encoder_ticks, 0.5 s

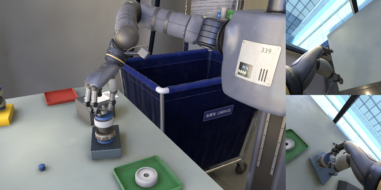R joints 111 55 -111 120 66 -62 64, 524 -192 144, 0 0 -100, 99 15 0, 27, tips 16 26 124, 24 67 125, 7 68 125, -10 41 63, -22 40 57. L joints 41 64 -5 122 67 -103 31, 466 363 229, 0 0 -100, -100 0 0, 96, tips 15 12 123, 21 -106 124, 4 -106 125, -13 -107 122, -28 -104 102. Torso joints 634. Base. Camera 764 430 465, -48 -79 -39, -85 52 -1
3317,2672,786,3413,2799,1345,2777,27,16,26,124,24,67,125,7,68,125,-10,41,63,-22,40,57,2511,2772,1987,3433,2806,881,2404,96,15,12,123,21,-106,124,4,-106,125,-13,-107,122,-28,-104,102,634,0,0,2048

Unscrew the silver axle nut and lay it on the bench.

3305,2448,794,3314,2872,930,3467,27,16,26,124,24,67,125,7,67,125,-10,40,65,-21,39,60,2513,2771,1986,3433,2806,880,2404,96,15,12,123,21,-106,124,4,-106,125,-13,-107,122,-28,-104,102,634,0,0,2048
